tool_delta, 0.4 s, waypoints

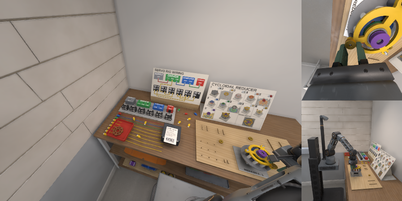R 615 570 165, -1 100 0, -21 0 98, 26. Base. Head 18 42. Camera 697, 0 67 74, 100 0 0

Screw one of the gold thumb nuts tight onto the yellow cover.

R537501500500500500500 B500500499
